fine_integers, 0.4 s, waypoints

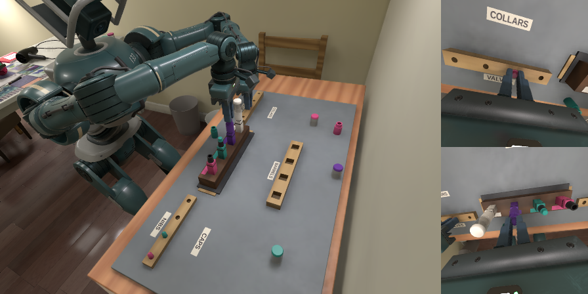R 459 36 158, 0 0 -100, 10 -100 0, 10. L 430 260 48, 0 0 -100, 0 -100 0, 10. Base. Camera 752 -512 604, -39 63 -67, 89 43 -11
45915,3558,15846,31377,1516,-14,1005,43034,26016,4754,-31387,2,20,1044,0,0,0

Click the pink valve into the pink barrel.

45961,3489,14778,31344,1508,-138,0,43137,26007,6716,-31388,-13,40,40,-9,8,0
